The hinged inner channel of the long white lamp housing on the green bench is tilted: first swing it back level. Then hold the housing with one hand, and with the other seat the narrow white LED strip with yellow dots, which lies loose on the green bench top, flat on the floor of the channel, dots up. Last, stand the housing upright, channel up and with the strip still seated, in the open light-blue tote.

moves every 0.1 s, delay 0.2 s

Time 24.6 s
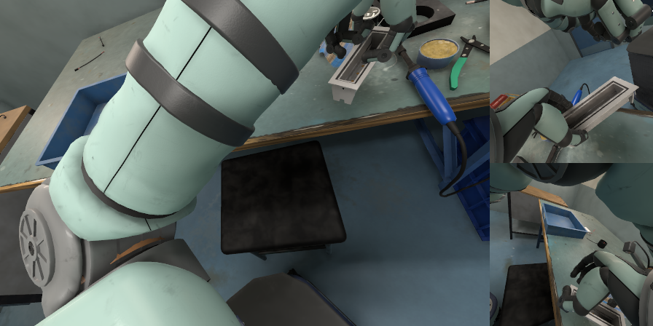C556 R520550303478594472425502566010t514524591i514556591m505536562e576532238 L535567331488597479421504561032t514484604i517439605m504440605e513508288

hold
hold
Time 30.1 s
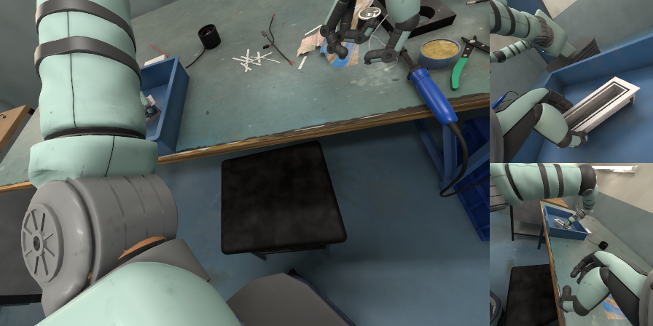C556 R519548301478593472425502566010t514524591i514556591m505536562e578532237 L404580344482597485440501580037t512487604i517437605m504438605e446510323

Lt500512500i500488500m500488500
Li500488500m500488500
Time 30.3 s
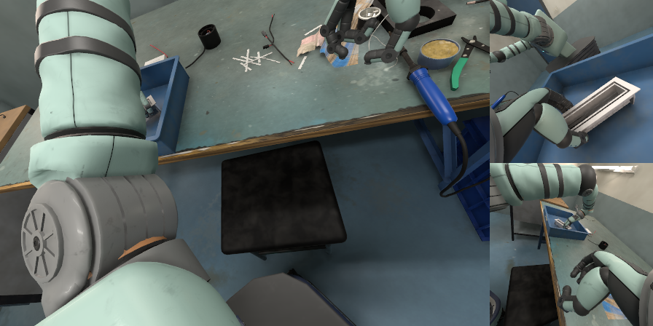C556 R519548301478593472425502566010t514524591i514556591m505536562e577532237 L404580344482597485440501580039t512488604i517436605m504436605e446510323

Lt500507500
Lt500502500i500497500
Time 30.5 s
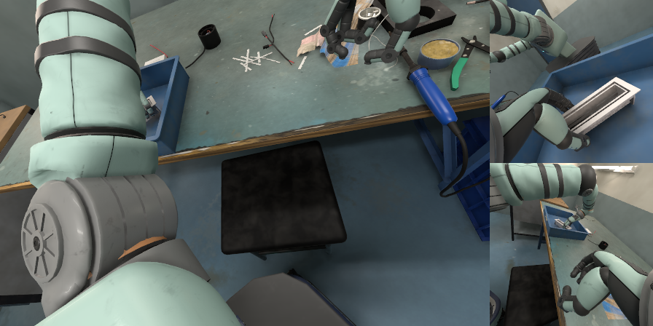C556 R519548301478593472425502566010t514524591i514556591m505536562e577532237 L404580344482597485440501580054t512494605i517428605m503428606e446510323

hold
L500496499
